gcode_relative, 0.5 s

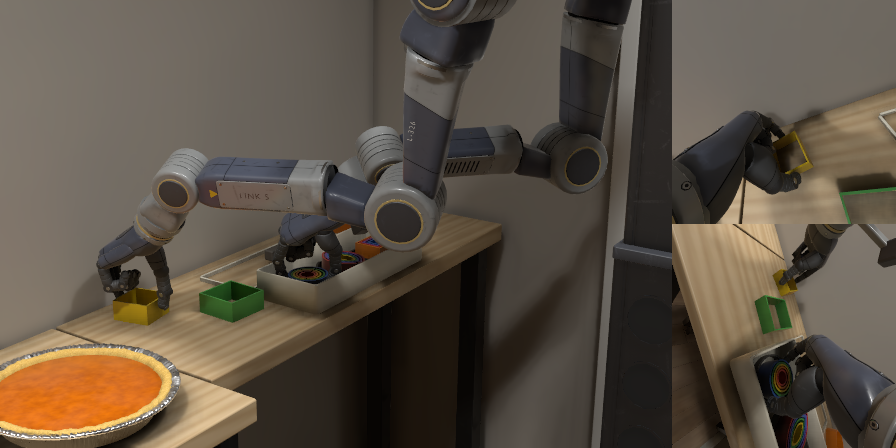R 418 67 36, 19 -30 -93, 84 54 0, 38, tips 15 10 124, 15 82 126, 7 45 63, -10 43 56, -22 42 51. L 571 267 29, 3 -17 -98, -98 -21 0, 38, tips 15 -11 124, 15 -84 125, 6 -43 74, -10 -40 66, -22 -39 59. Base. Camera -519 1290 611, 56 -77 -31, -81 -58 -1

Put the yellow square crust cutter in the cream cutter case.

T1 G91 G1 X0.0 Y0.0 Z0.0 A0.0 B0.0 C0.0 S47.1
T1 M100 (thumb) -0.2 -7.4 0.1
T1 M100 (index) -0.2 9.2 0.1
T1 M100 (middle) 0.0 -0.6 6.6
T1 M100 (ring) 0.2 0.6 4.2
T1 M100 (little) 0.5 -2.5 2.7
T2 G91 G1 X0.0 Y0.0 Z0.0 A0.0 B0.0 C0.0 S20.4
T2 M100 (thumb) -0.2 -7.7 -0.9
T2 M100 (index) -0.5 9.4 -0.9
T2 M100 (middle) 0.0 0.0 -3.1
T2 M100 (ring) 0.1 0.0 -2.4
T2 M100 (little) 0.8 0.3 -2.8
